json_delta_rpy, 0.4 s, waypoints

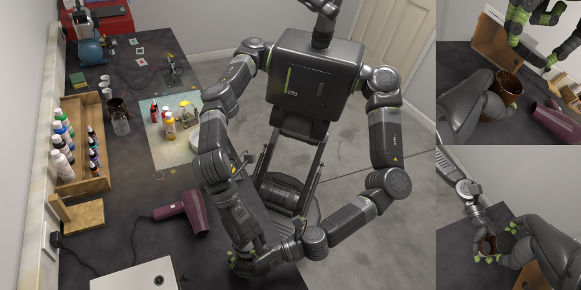R 657 12 170, 0 0 -100, 38 92 0, 55, tips 17 13 124, 24 82 126, 6 83 125, -10 43 56, -22 42 51. L 645 -15 53, -4 -94 -34, -100 6 -3, 20, tips 16 -28 122, 21 -64 123, 4 -62 123, -12 -67 122, -28 -77 109. Camera 998 96 856, -63 -30 -72, -44 90 1

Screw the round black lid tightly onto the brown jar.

{"right": {"position": {"x": -0.7, "y": -0.3, "z": -2.6}, "rotation": {"roll": 0.4, "pitch": -0.3, "yaw": 0.3}, "grip": 0.42, "thumb": {"thumb_x": 2.8, "thumb_y": 37.1, "thumb_z": -10.1}, "index": {"index_x": -1.9, "index_y": -19.6, "index_z": -3.0}, "middle": {"middle_x": 0.4, "middle_y": -18.9, "middle_z": -4.2}, "ring": {"ring_x": -0.3, "ring_y": -0.6, "ring_z": 0.3}, "little": {"little_x": 0.5, "little_y": -0.4, "little_z": 0.3}}, "left": {"position": {"x": 0.0, "y": -0.1, "z": 0.4}, "grip": 0.05, "thumb": {"thumb_x": 2.0, "thumb_y": -25.7, "thumb_z": -8.4}, "index": {"index_x": -0.7, "index_y": 9.9, "index_z": -1.9}, "middle": {"middle_x": 0.0, "middle_y": 1.8, "middle_z": 0.0}, "ring": {"ring_x": 0.0, "ring_y": 5.6, "ring_z": -1.9}, "little": {"little_x": 0.8, "little_y": 5.2, "little_z": 0.0}}}
